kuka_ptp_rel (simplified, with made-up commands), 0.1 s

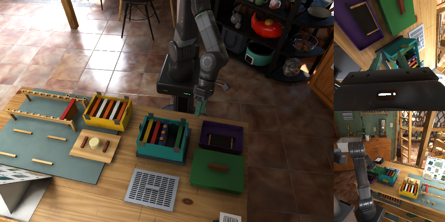R joints -37 17 111 -33 38 -10, 475 155 1065, 45 -7 -89, 84 -32 45, 44. Torso joints 489. Base. Camera 1162 173 1893, -62 -15 -77, -22 98 -1

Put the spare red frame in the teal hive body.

PTP_REL {A1 3.36, A2 -1.01, A3 -0.29, A4 2.68, A5 0.74, A6 -2.92}
